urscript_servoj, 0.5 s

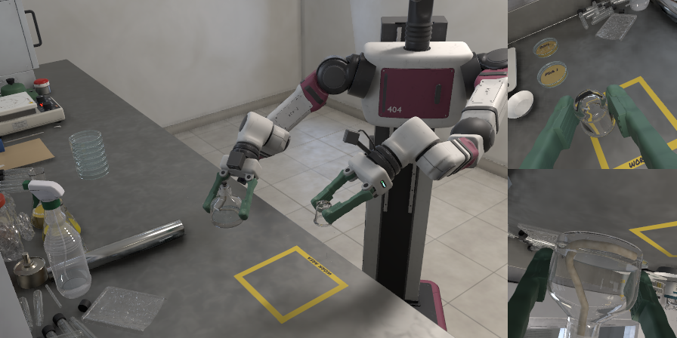R joints 11 49 123 23 -78 38, 517 -421 998, 80 -18 -57, 22 97 0, 71. L joints 78 -8 36 -136 55 -36, 624 -198 1084, 46 -74 -48, -85 -53 0, 28. Torso joints 723. Camera 1416 -150 1597, -86 -19 -47, -19 98 -6
servoj([0.1977, 0.8510, 2.1488, 0.4034, -1.3598, 0.6683]) # right
rq_move(73) # right
servoj([1.3551, -0.1339, 0.6291, -2.3814, 0.9529, -0.6275]) # left
rq_move(183) # left
set_torso([0.723])

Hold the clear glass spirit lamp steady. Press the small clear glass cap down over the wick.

servoj([0.4259, 0.5797, 2.0560, 0.5467, -1.4203, 0.2390]) # right
rq_move(101) # right
servoj([1.3517, -0.1340, 0.6357, -2.3830, 0.9553, -0.6256]) # left
rq_move(253) # left
